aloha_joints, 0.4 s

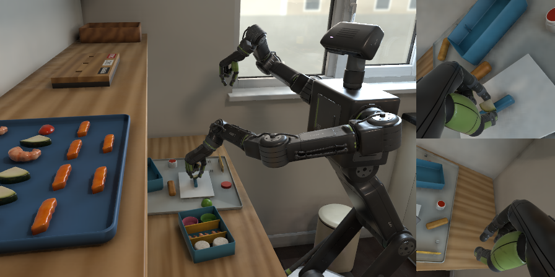R joints 121 71 -75 121 85 -111 69, 379 -334 374, 0 1 -100, 90 -43 0, 2, tips 15 35 124, 16 59 126, 7 44 74, -10 41 66, -21 39 59. L joints 77 -10 -91 62 43 -74 76, 550 -152 53, -1 1 -100, -100 6 1, 8, tips 15 -30 124, 15 -63 126, 7 -44 70, -10 -41 62, -21 -40 57. Torso joints 450. Base. Camera 725 1058 740, -17 -90 -40, -98 18 0
[1.349, -0.182, -1.595, 1.076, 0.751, -1.293, 1.329, 0.08, 0.015, -0.030, 0.124, 0.015, -0.063, 0.126, 0.007, -0.044, 0.070, -0.010, -0.041, 0.062, -0.021, -0.040, 0.057, 2.108, 1.237, -1.314, 2.120, 1.487, -1.944, 1.207, 0.02, 0.015, 0.035, 0.124, 0.016, 0.059, 0.126, 0.007, 0.044, 0.074, -0.010, 0.041, 0.066, -0.021, 0.039, 0.059, 0.450, 0.000, 0.000, 0.000]

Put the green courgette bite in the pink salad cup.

[1.387, -0.178, -1.559, 1.100, 0.776, -1.337, 1.311, 0.00, 0.015, -0.034, 0.123, 0.015, -0.059, 0.125, 0.007, -0.044, 0.070, -0.010, -0.041, 0.062, -0.021, -0.040, 0.057, 2.108, 1.237, -1.314, 2.119, 1.487, -1.944, 1.206, 0.02, 0.015, 0.034, 0.125, 0.016, 0.059, 0.125, 0.007, 0.043, 0.074, -0.010, 0.041, 0.066, -0.021, 0.039, 0.059, 0.450, 0.000, 0.000, 0.000]
